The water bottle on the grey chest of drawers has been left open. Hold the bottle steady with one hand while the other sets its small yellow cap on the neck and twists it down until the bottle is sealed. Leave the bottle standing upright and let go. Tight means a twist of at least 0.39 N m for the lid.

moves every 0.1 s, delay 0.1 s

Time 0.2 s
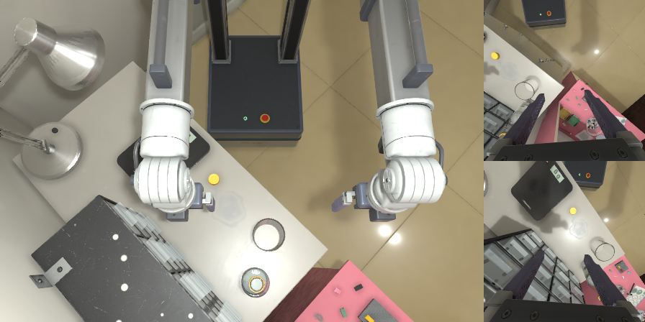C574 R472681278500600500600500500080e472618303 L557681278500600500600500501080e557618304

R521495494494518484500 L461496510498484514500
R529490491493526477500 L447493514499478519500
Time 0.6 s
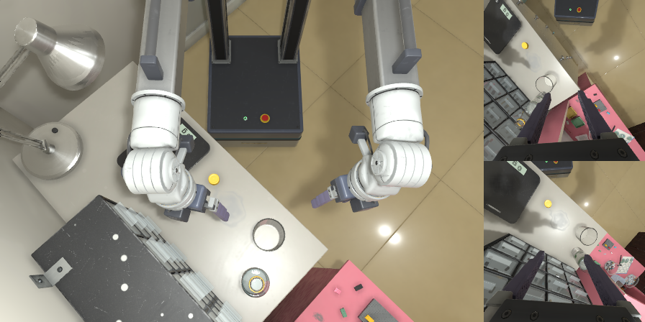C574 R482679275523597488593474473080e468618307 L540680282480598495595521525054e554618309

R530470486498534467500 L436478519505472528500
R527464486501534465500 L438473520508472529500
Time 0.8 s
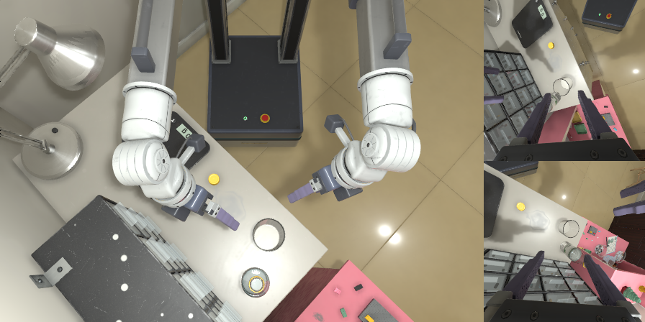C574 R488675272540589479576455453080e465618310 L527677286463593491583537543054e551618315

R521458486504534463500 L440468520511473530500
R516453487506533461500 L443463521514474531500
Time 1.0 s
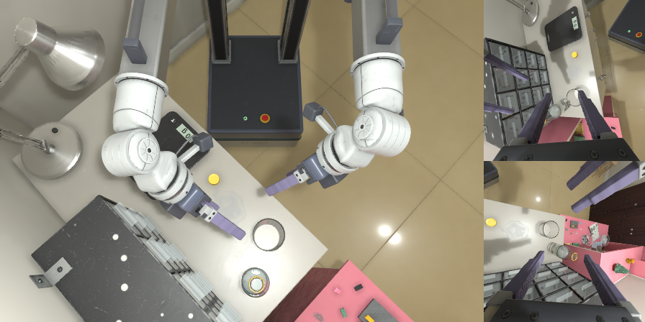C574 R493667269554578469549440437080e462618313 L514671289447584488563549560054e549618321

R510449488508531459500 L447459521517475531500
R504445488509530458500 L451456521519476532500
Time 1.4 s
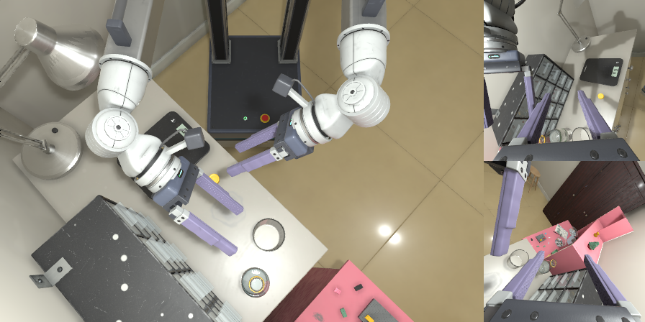C574 R497648263572546448481441422080e455618320 L493656297421559482515547587054e545618333

R485444492513522455500 L468451521525482531500
R482448494512519457500 L475453519524485529500
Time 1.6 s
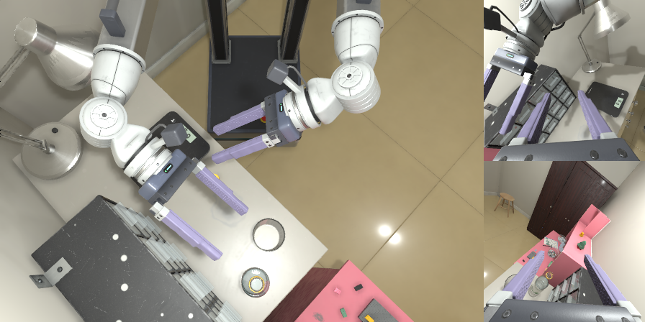C574 R494637262574529439451459423080e453618324 L485646302413544479494532594054e543618338

R482457496510514464500 L482460515521489524500
R485469499507509474500 L489470510515493518500
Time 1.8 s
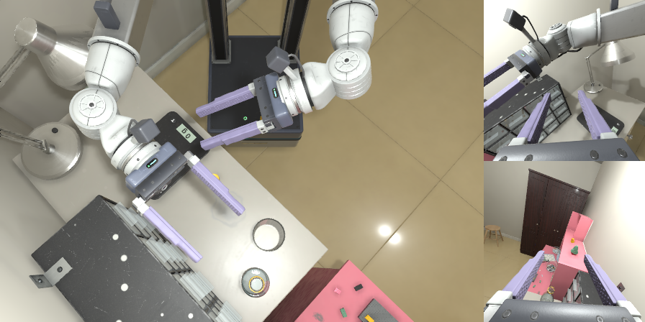C574 R491627260571513431433483427080e450618327 L480638305408530476480514597054e541618344

R491482500504505485500 L494482506509496511500
R497491500501503493500
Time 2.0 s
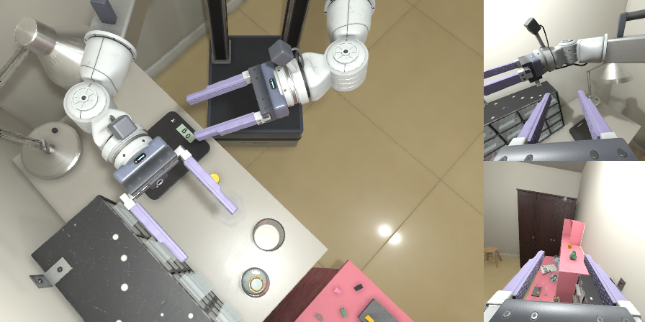C574 R488622260569505428428497431080e449618329 L478633307406523475475502597054e541618347

R500496500500501498500
L501498501
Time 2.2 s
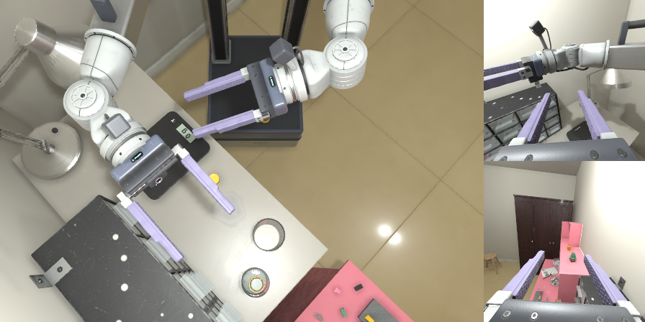C574 R487621260568504427427500432080e449618330 L478632307406521474474500596054e540618348

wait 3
R501498502
hold
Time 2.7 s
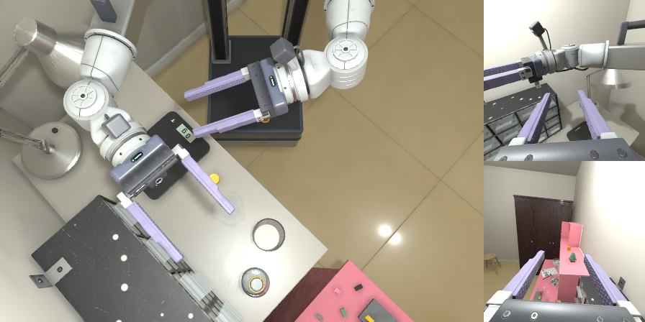C574 R487621260568504427427500432080e449618330 L478632307406521474474500597054e540618348

hold
hold
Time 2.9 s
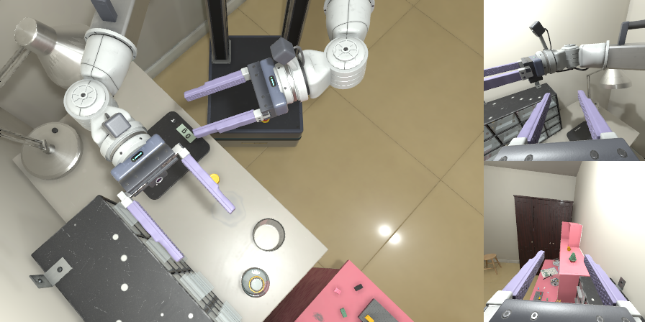C574 R487621260568503427427500432080e449618330 L478632307406521474474500597054e540618348

hold
R501501501 L501500501
R500504501e500505500 L501504501e500505501
R500508501e500510500 L500508501e500510501
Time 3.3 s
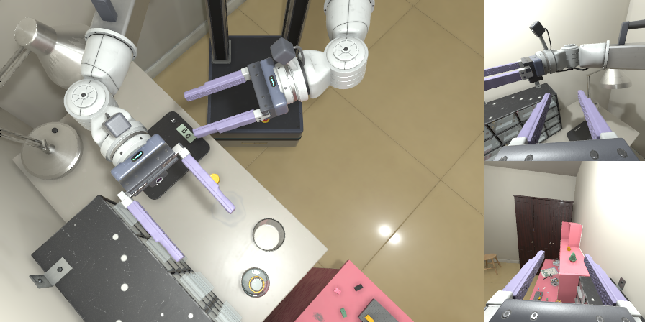C574 R487621260568504427427500432080e449618330 L478632307406521474474500597054e540618348

R500512501e500514500 L500512501e500514501
R501514500e500516500 L500514501e500516501
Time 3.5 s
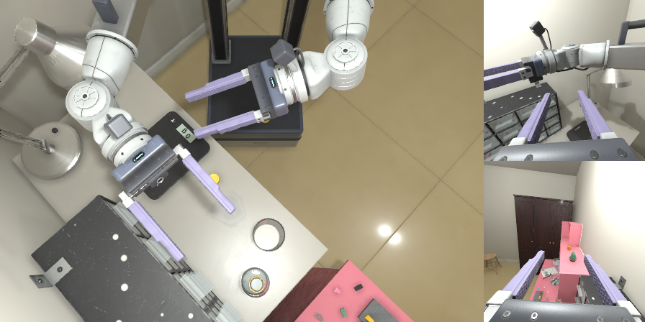C574 R487623260568504427427500432080e449620331 L478633307406521474474500597054e541620348

R501517501e500519500 L501518501e500519501
R500521501e500521500 L501521501e500521501
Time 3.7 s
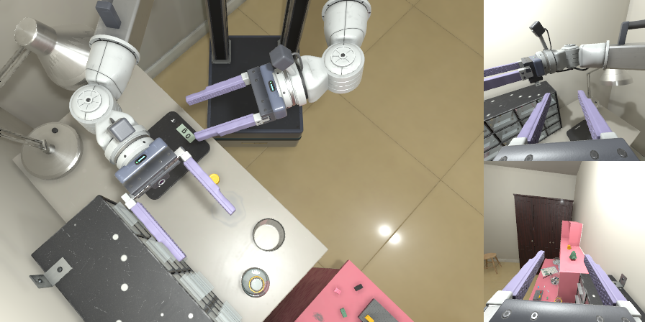C574 R487625260568504427427500432080e449623330 L478636307406521474474500597054e540623348

R500524501e500523500 L500524501e500523500
R500527500e500524499 L500527501e499524500
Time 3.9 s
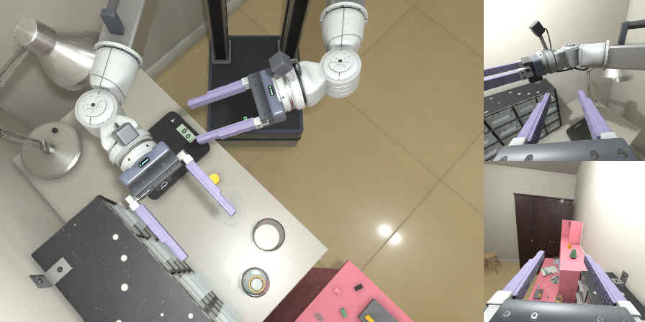C574 R487630260568504427427500432080e449627331 L478641307406521474474500597054e541627348

R501528501e500524500 L500528501e499524500
R501527501e500524500 L500527501e499524500
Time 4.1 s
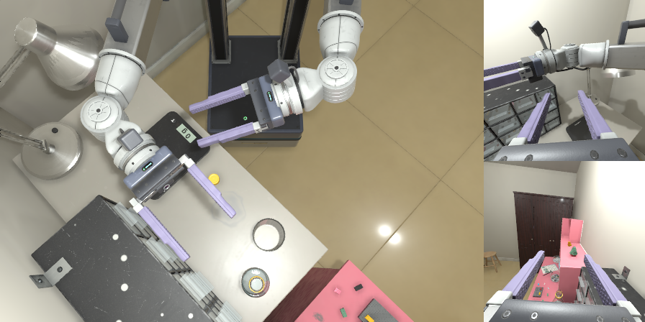C574 R487635260568504427427500432080e449632330 L478646308406521475474500597054e540632348

R500525501e500523500 L500526501e500523500
R500525501e500523500 L501525500e500523500
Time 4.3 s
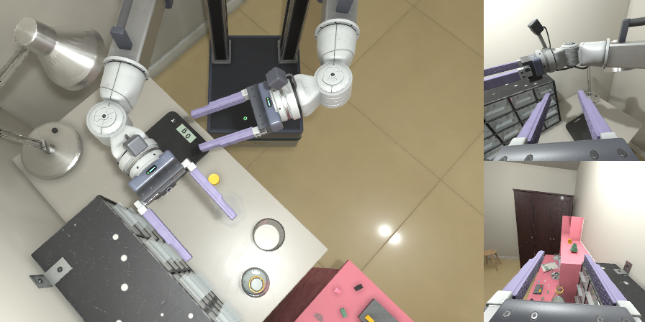C574 R487640260568505427427500432080e449638331 L478650308406522475474500597054e540638348

R500524501e500523500 L501524500e500523500
R501524501e500523500 L500524501e500523500
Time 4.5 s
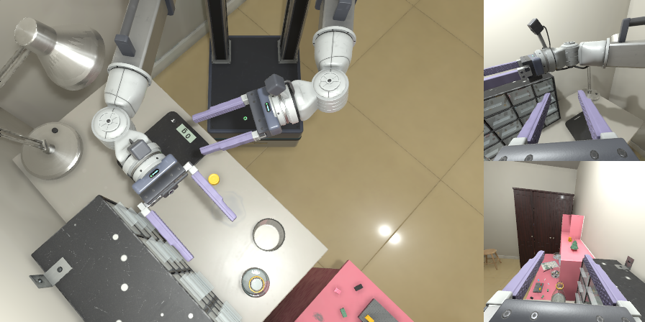C574 R487646260568505427427500432080e449643330 L478657308406522475474500597054e540643348

R501524500e500523499 L500524501e500523501
R500525500e500523499 L500526501e500523500
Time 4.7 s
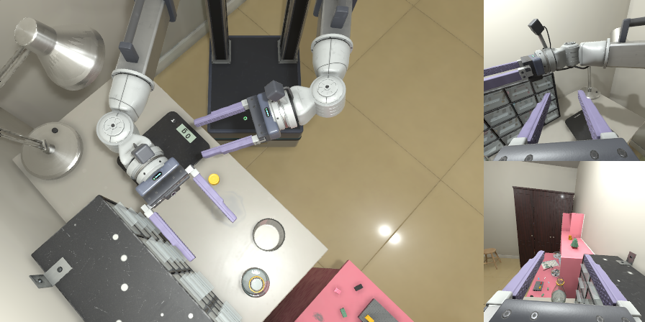C574 R487650260568505427427500432080e449648331 L478660307406522475474500597054e540648348

R500526501e500523500 L501526500e500523500
R500524501e500523500 L500524501e500523501
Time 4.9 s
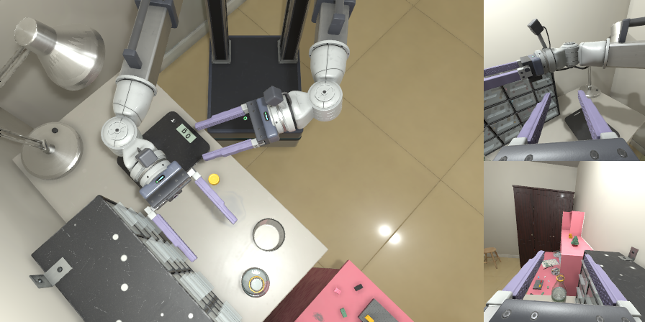C574 R487656260568505427427500432080e449653330 L478667307406522475474500597054e540653348

R500524501e500523500 L500524501e500523501
R500524501e500524500 L500525501e500524501
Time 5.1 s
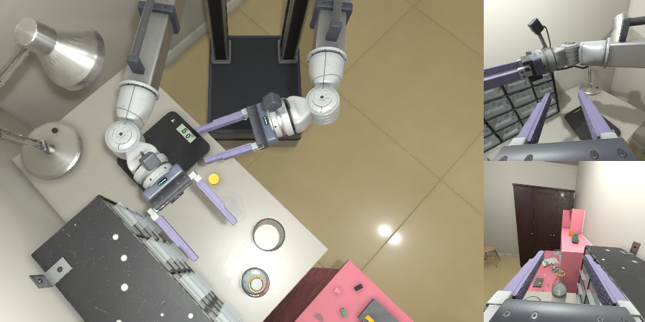C574 R487661260568505427427500432080e449657331 L478672307406522475474500597054e540657348

R500525501e500523500 L501526500e500523500
R501525500e500523500 L501525501e500523500
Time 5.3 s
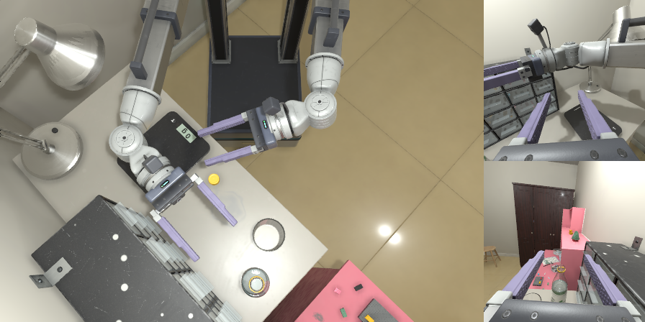C574 R487665260568505427427500432080e449663330 L478675308406522475474500597054e540663348

R501524500e500523499 L501524501e500523501
R501524501e500523500 L500524501e500523501
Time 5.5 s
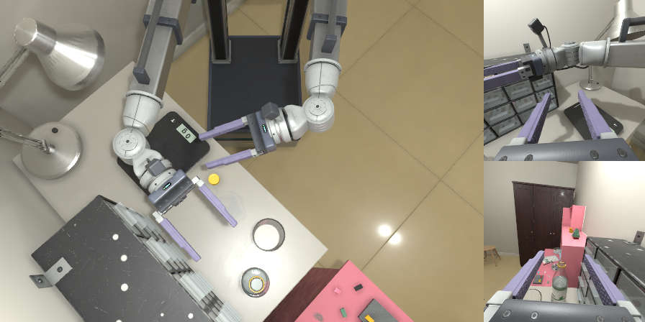C574 R487671260568505427427500432080e449668330 L478682307406522475474500597054e540668348

R500525501e500523500 L500525500e500523500
R500525501e500523500 L500525500e499523500
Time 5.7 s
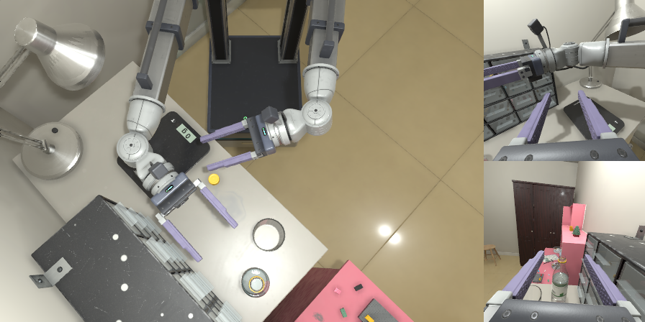C574 R488676260568505427427500432080e449673330 L478687308406522475474500597054e540673348

R500525501e500523500 L500525501e500523501
R500525501e500523500 L500525501e500523501
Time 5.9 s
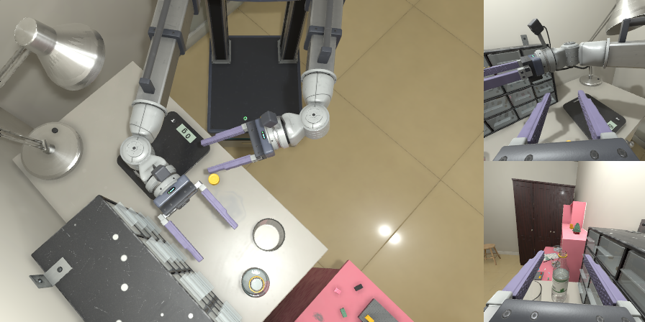C574 R487681260568505427427500432080e449678330 L478692307406522475474500597054e540678348

R500524500e500523500 L500524501e500523501
R500525500e500523499 L501525501e500523500
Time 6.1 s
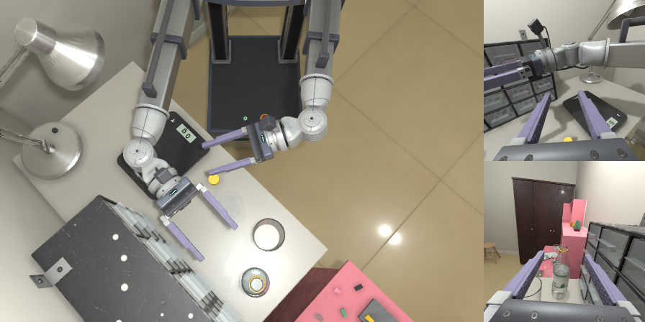C574 R487686260568505427427500432080e449683331 L478697308406522475474500597054e540683348

R501524501e500523500 L501525501e500523501
R501525501e500523500 L501525500e500523500
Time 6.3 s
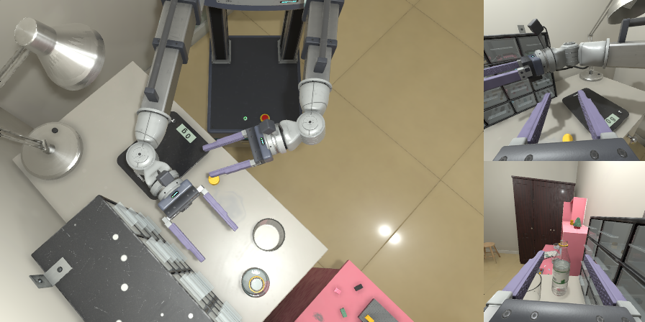C574 R487691260568505427427500432080e449688330 L478702308406522475474500597054e540688348

R500525501e500523500 L500525500e500523500
R500524500e500523500 L500525501e500523500
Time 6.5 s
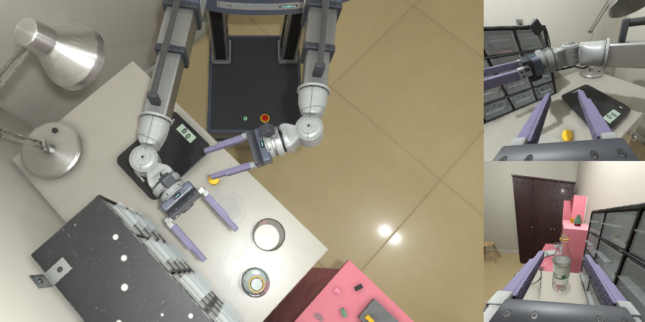C574 R487696260568505427427500432080e449693330 L478707308406522475474500597054e540693348

R500524501e500523500 L500525501e500523501
R501524501e500523500 L500524501e500523501
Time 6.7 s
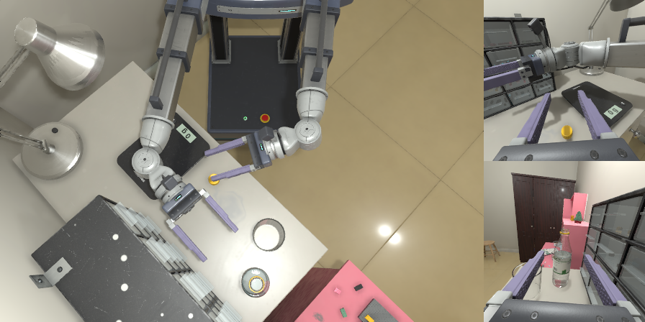C574 R487701260568505427427500432080e449698330 L478712307406522475474500597054e540698348

R500525501e500524500 L500525500e500524500
R500524500e500523500 L500524500e500523500
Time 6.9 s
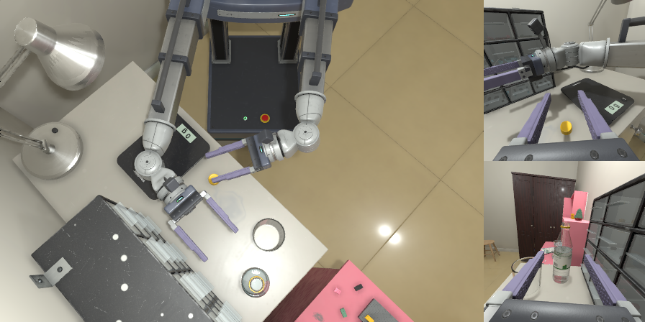C574 R487706260568505427427500432080e449703331 L478717308406522475474500597054e540703348

R500523500e500523500 L500523501e500523501
R501521501e500523500 L501521501e501523501
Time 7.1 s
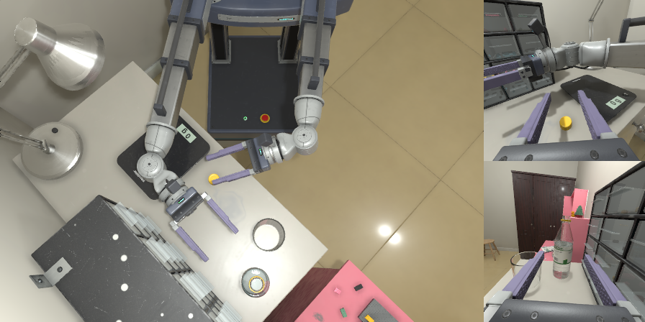C574 R487710260568505427427500432080e449708330 L478720307406522475474500597054e540708348

R501518501e500522500 L501518501e501522501
R500514501e500517500 L501514500e500517500
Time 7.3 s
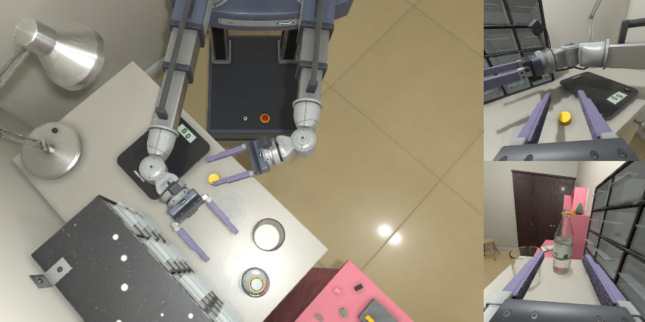C574 R487714260568504427427500432080e449712330 L478725308406522475474500597054e540712348

R500509500e500512500 L500510500e500512500
R500506501e500507500 L500506501e500507500
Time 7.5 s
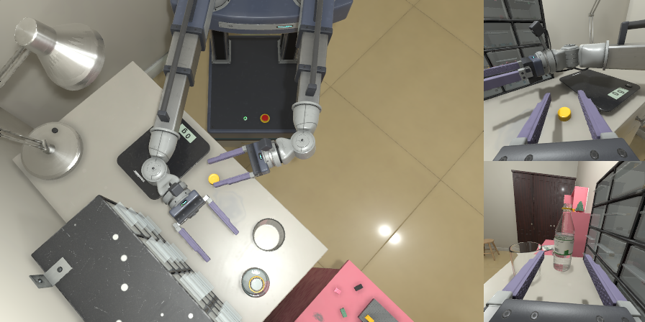C574 R488718260568504427427500432080e449716330 L478729308406521474474500597054e541716348

hold
hold
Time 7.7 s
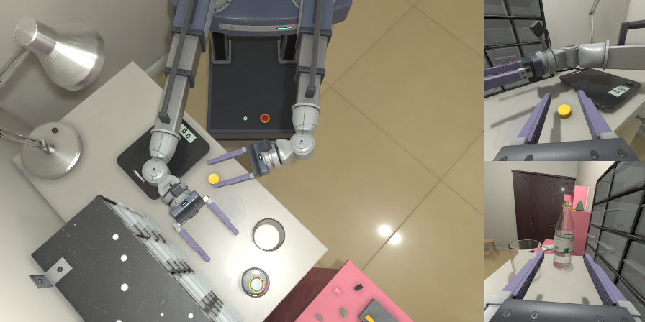C574 R487720260568503427427500432080e449718330 L478731307406521474474500597054e540718348

hold
hold
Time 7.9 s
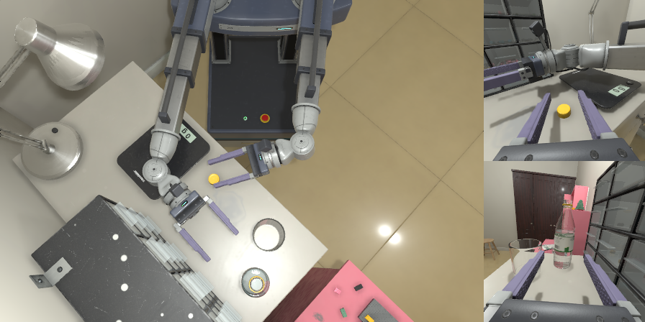C574 R487721260568504427427500432080e449718331 L478731308406521474474500597054e540718349

R500499500 L497505498500500498496
L494510496501500495500
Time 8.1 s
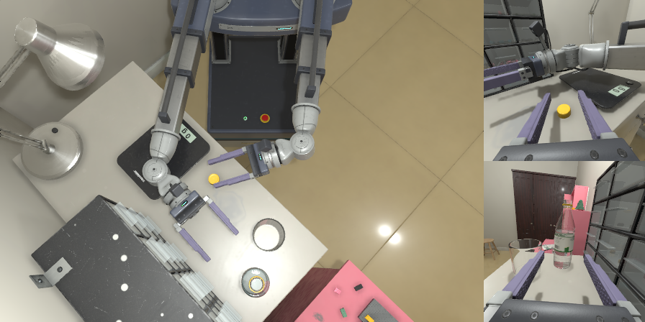C574 R487721260568504427427500432080e449718331 L478732308406521474474500597054e540718349

L493515496502500493500
L494516497502500493500
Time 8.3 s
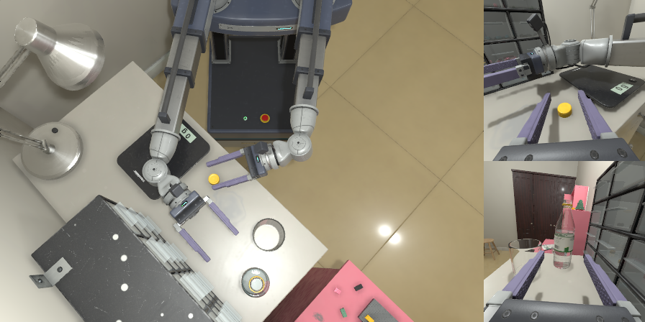C574 R487721260568504427427500432080e449718330 L477734306407525475474500597054e539718348

L497515498502500493500
L501513499501500494500
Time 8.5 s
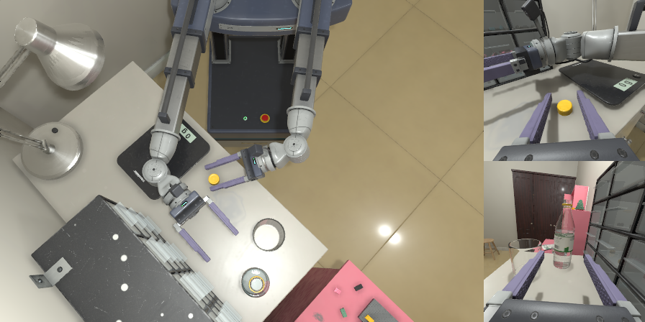C574 R487721260568504427427500432080e449718330 L475737306408530475474500597050e537718346

L502509500501500495500
L502506501
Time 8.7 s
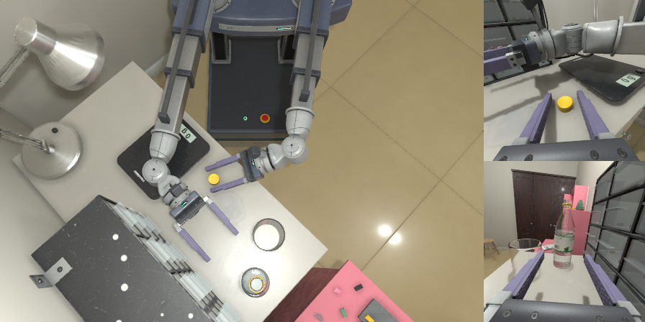C574 R487721260568504427427500432080e449718330 L476740306409535475474500597050e536718346

hold
hold
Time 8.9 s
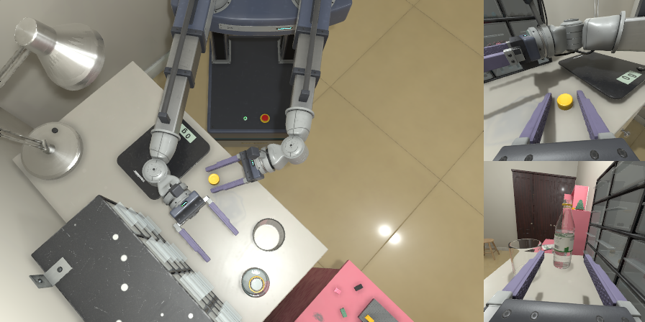C574 R487721260568504427427500432080e449718330 L476741306410536476474500597050e536718346

L500500501500500500500
L500500501500500500468
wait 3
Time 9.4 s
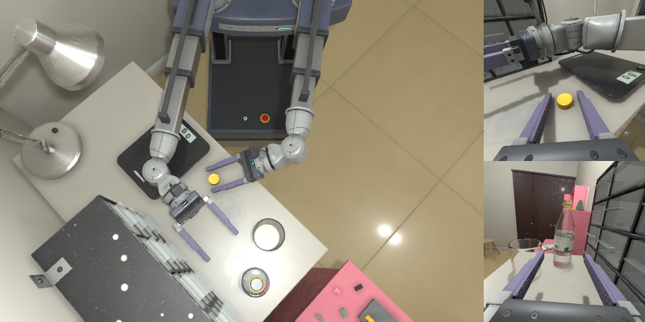C574 R487721260568504427427500432080e449718330 L476741306410536476474500597050e536718346

hold
hold
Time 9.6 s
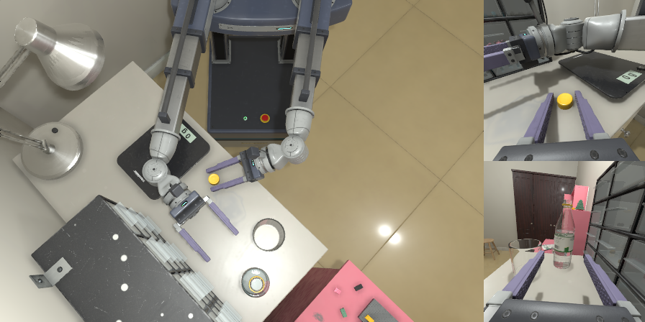C574 R487721260568504427427500432080e449718330 L476741306410536475474500596042e536718346

hold
hold
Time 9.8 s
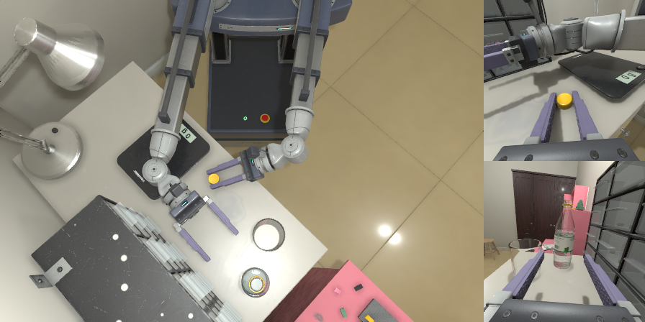C574 R487721260568504427427500432080e449718330 L476741306410537476474500597031e536718346

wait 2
R500498500 L500498500
R500494500e500496500 L500495500e500496500
R500488501e500490500 L500489500e500490500
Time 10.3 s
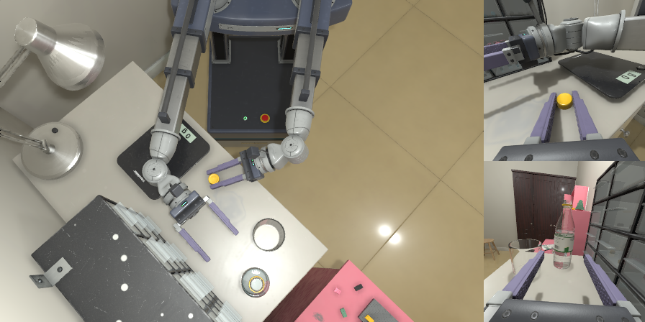C574 R487720260568503427427500432080e449718330 L476741306410536476474500597030e536718346

R501481501e500483500 L500482500e500483500
R501477501e500479500 L501476501e500479501
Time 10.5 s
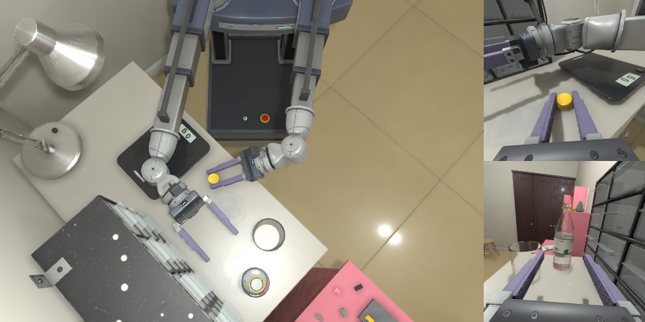C574 R487719260568503427427500432080e449716330 L476740306410537476474500597030e536716346

R501472500e500477500 L501472501e501477501
R500468501e500476500 L501468501e502476501
